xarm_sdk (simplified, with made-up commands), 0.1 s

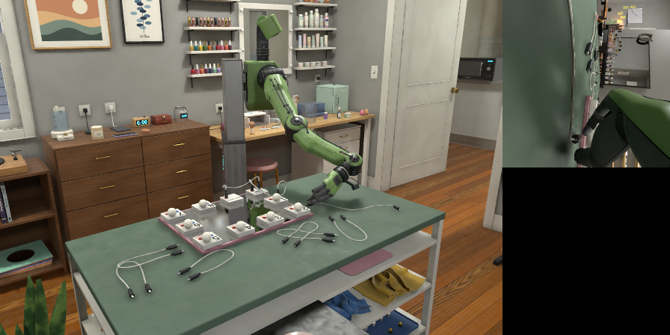R 118 -714 860, -82 18 -54, -27 -96 9, 11, tips 15 28 125, 15 66 125, 6 42 72, -10 40 65. Base. Camera -254 -2058 1415, 11 95 -29, 99 -12 -2
arm.set_servo_cartesian([118.1, -714.2, 860.2, 170.6, 56.7, -23.9])
arm.set_gripper_position(95)
arm.move_thumb(14.5, 28.2, 124.7)
arm.move_index(15.3, 65.7, 125.5)
arm.move_middle(6.2, 42.2, 71.7)
arm.move_ring(-9.9, 40.1, 65.2)
base.move(0.0, 0.0, 0.0)

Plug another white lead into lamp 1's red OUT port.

arm.set_servo_cartesian([118.5, -714.9, 888.5, 168.1, 58.8, -27.5])
arm.set_gripper_position(96)
arm.move_thumb(14.7, 28.3, 124.7)
arm.move_index(15.2, 64.9, 125.4)
arm.move_middle(6.2, 43.2, 73.7)
arm.move_ring(-9.9, 40.0, 65.2)
base.move(-0.1, 0.0, 0.0)
